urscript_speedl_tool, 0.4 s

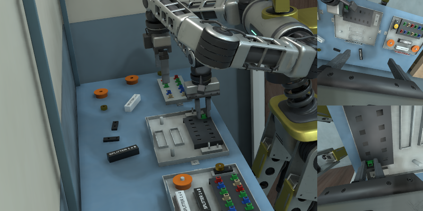R 69 859 1580, 0 100 0, -99 0 -16, 22. L -48 601 1385, -1 100 0, 15 0 -99, 110. Base. Camera 897, -4 46 89, 100 10 0

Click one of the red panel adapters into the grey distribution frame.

speedl(in_tool([-0.036, 0.009, -0.058, 0.00, 0.00, 0.00]), a=5) # right
rq_move(214) # right
speedl(in_tool([-0.132, -0.126, 0.166, 0.02, -0.27, 0.12]), a=5) # left
rq_move(168) # left
set_base([0.000, 0.000, 0.000])
